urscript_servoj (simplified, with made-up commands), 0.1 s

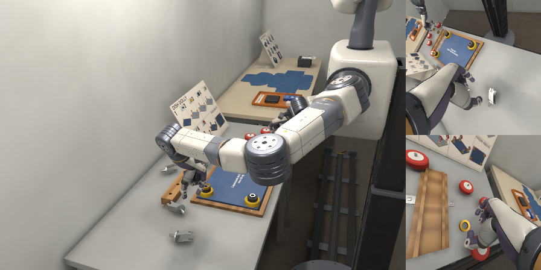R joints -29 49 -7 127 2 -70 72, 350 -369 49, 0 0 -100, 84 -54 0, 27, tips 17 17 106, 16 76 107, 6 43 74, -10 40 66, -21 39 59. L joints 66 64 -74 87 103 -85 -96, 491 379 184, 11 22 -97, 41 88 25, 28, tips 15 -17 124, 15 -76 125, 6 -44 74, -10 -40 66, -21 -39 59. Torso joints 799. Base. Camera 88 1218 847, 35 -83 -44, -93 -37 -4
right: servoj([-0.5140, 0.8485, -0.1137, 2.2184, 0.0275, -1.2131, 1.2520])
right: rq_move(182)
right: set_thumb([0.017, 0.017, 0.106])
right: set_index([0.016, 0.076, 0.107])
right: set_middle([0.006, 0.043, 0.074])
right: set_ring([-0.010, 0.040, 0.066])
right: set_little([-0.021, 0.039, 0.059])
left: servoj([1.1515, 1.1159, -1.2904, 1.5147, 1.7930, -1.4862, -1.6676])
left: rq_move(181)
left: set_thumb([0.015, -0.017, 0.124])
left: set_index([0.015, -0.076, 0.125])
left: set_middle([0.006, -0.044, 0.074])
left: set_ring([-0.010, -0.040, 0.066])
left: set_little([-0.021, -0.039, 0.059])
set_torso([0.799])
set_base([0.000, 0.000, 0.0000])

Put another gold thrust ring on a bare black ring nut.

right: servoj([-0.5817, 0.8718, -0.0702, 2.2044, 0.0340, -1.1473, 1.2607])
right: set_thumb([0.016, 0.017, 0.106])
right: set_middle([0.006, 0.044, 0.074])
right: set_ring([-0.010, 0.041, 0.066])
right: set_little([-0.021, 0.040, 0.059])
set_base([0.000, 0.000, -0.0001])
